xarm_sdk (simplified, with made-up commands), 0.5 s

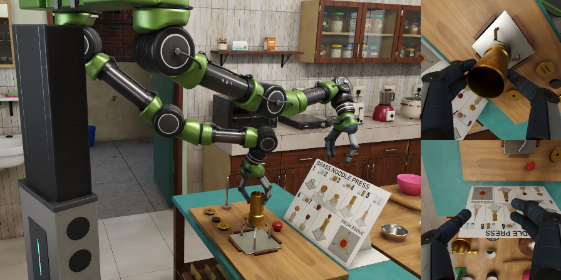R 724 -376 379, -11 4 -99, 28 96 1, 61, tips 0 -40 145, 12 39 146, -12 38 146. L 555 -159 192, 7 -20 -98, -34 92 -21, 43, tips 0 31 145, 12 -29 146, -12 -29 146. Base. Camera -526 -1037 774, 67 70 -25, 73 -69 2
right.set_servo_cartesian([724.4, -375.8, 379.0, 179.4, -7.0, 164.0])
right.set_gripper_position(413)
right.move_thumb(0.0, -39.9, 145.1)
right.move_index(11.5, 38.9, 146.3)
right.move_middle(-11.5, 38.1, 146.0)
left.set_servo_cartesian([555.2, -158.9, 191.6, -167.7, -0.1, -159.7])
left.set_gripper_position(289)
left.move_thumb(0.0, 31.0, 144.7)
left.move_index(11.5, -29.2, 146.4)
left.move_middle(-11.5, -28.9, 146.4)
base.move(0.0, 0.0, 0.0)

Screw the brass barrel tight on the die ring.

right.set_servo_cartesian([724.7, -375.6, 378.9, 179.4, -7.0, 164.0])
right.set_gripper_position(417)
right.move_thumb(0.0, -40.6, 145.1)
right.move_index(11.5, 39.3, 146.3)
right.move_middle(-11.5, 38.2, 146.1)
left.set_servo_cartesian([556.6, -158.5, 191.2, -167.8, 0.1, -228.1])
left.set_gripper_position(191)
left.move_thumb(0.0, 8.8, 138.3)
left.move_index(11.5, -13.0, 142.5)
left.move_middle(-11.5, -12.8, 142.4)
base.move(0.2, -0.1, 0.0)
